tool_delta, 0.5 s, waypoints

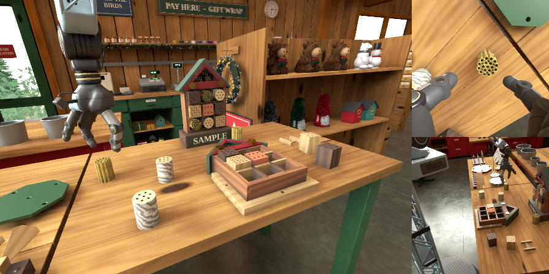R -325 195 543, -2 100 1, -92 -2 40, 76, tips 0 -50 175, 30 124 157, 0 49 178, -30 125 157. Base. Camera 325, -2 33 94, 100 5 0

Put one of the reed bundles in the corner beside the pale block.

R508517512498500505501t500500500i500499501m500500500r500500500
